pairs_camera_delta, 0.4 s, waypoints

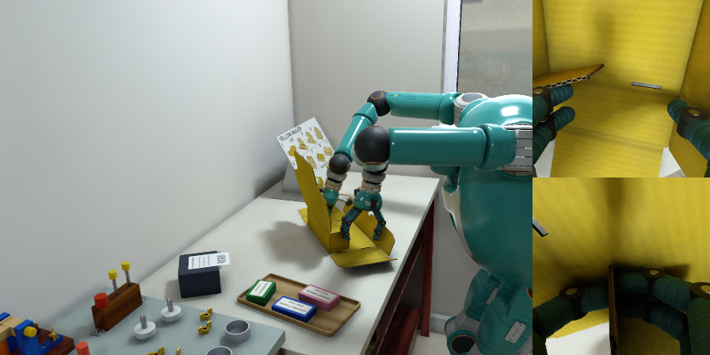R 192 173 1686, -25 93 27, -16 24 -96, 0, tips 0 -14 127, 12 2 126, -12 1 128. L 295 180 1475, -13 95 27, 96 6 26, 83, tips 0 50 146, 12 -50 146, -12 -50 146. Base. Camera 693, -7 -95 -30

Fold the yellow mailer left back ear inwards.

R: position x=+6 y=+18 z=+8 rotation rx=+0.0 ry=+0.2 rz=-0.6 thumb thumb_x=+0 thumb_y=+13 thumb_z=-6 index index_x=+0 index_y=-9 index_z=-3 middle middle_x=+0 middle_y=-9 middle_z=-6 | L: position x=+11 y=-46 z=-12 rotation rx=+1.7 ry=-0.1 rz=-6.0 grip=+1 thumb thumb_x=+0 thumb_y=+0 thumb_z=+0 middle middle_x=+0 middle_y=+0 middle_z=+0 | base forward=+0 left=+0 turn_left=+0.0
